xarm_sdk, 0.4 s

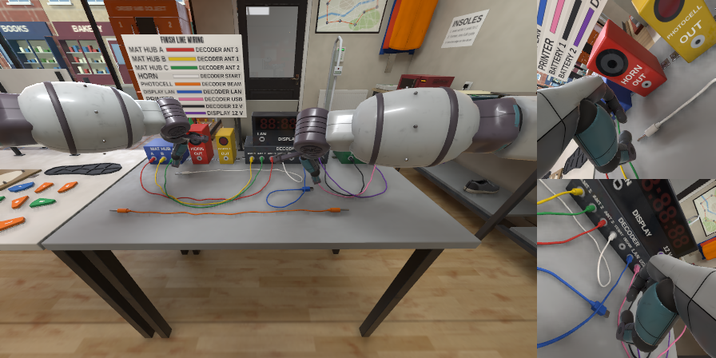R 799 -163 60, 8 -37 -92, 100 1 9, 8, tips 24 38 133, 26 79 135, 8 54 93. L 907 366 59, -1 38 -93, -97 -22 -8, 6, tips 24 -39 133, 26 -77 135, 9 -54 93. Base. Head 0 33. Camera 268 0 396, 84 0 -55, 0 -100 0
right.set_servo_cartesian([799.2, -162.6, 60.4, 174.5, 21.8, 88.3])
right.set_gripper_position(59)
right.move_thumb(24.2, 37.8, 133.3)
right.move_index(26.2, 78.7, 135.4)
right.move_middle(8.5, 54.2, 92.9)
left.set_servo_cartesian([906.5, 365.9, 59.0, -174.9, 21.7, -75.5])
left.set_gripper_position(44)
left.move_thumb(23.6, -39.0, 133.0)
left.move_index(26.4, -77.3, 135.3)
left.move_middle(8.7, -53.9, 92.8)
base.move(0.0, 0.0, 0.0)
head.move(0.0, 33.1)

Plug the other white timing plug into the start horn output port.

right.set_servo_cartesian([797.0, -163.9, 57.9, 174.8, 22.1, 88.2])
right.move_thumb(24.4, 38.5, 133.3)
right.move_index(26.2, 78.8, 135.4)
right.move_middle(8.5, 54.0, 92.9)
left.set_servo_cartesian([908.5, 365.0, 56.1, -174.6, 22.0, -74.5])
left.set_gripper_position(43)
left.move_thumb(23.6, -39.1, 133.0)
left.move_index(26.0, -77.1, 135.2)
left.move_middle(8.7, -53.9, 92.9)
base.move(0.1, 0.0, 0.0)
